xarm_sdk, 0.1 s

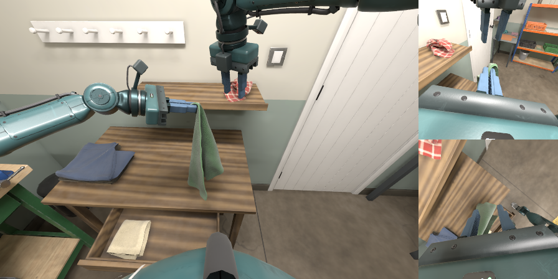R 546 -45 1256, 17 -15 -98, -65 -76 1, 40. L 505 75 1223, 36 -89 -26, -93 -33 -17, 3. Base. Head 3 40. Camera 114 5 1436, 76 4 -64, 5 -100 0
right.set_servo_cartesian([546.2, -44.8, 1256.1, 179.7, -12.8, -40.5])
right.set_gripper_position(306)
left.set_servo_cartesian([504.8, 75.1, 1223.2, -147.0, -71.9, -102.2])
left.set_gripper_position(21)
base.move(0.0, 0.0, 0.0)
head.move(3.0, 40.1)

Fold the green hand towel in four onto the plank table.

right.set_servo_cartesian([548.3, -72.9, 1236.1, 179.6, -13.5, -32.9])
left.set_servo_cartesian([505.6, 81.9, 1228.0, -154.9, -68.9, -94.7])
left.set_gripper_position(0)
